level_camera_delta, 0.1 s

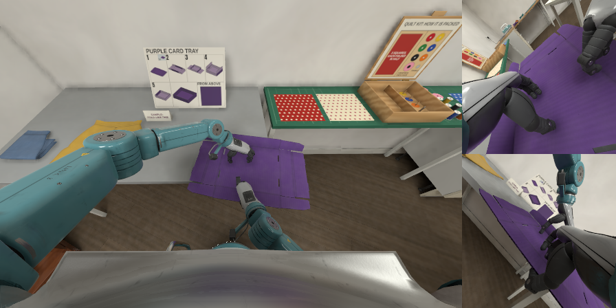R 38 596 227, -8 93 36, -21 -37 91, 27, tips 16 17 107, 16 76 107, 6 43 74. L 39 580 371, 1 100 0, -100 1 -9, 64, tips 15 -7 124, 22 -86 125, 4 -86 125. Base. Head 0 55. Camera 600, 0 82 57, 100 0 0

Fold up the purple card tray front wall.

R500491502497500500499t500501500i499500500m499500500 L499503500500500500499t499500500i500500500m500500500 B500500500
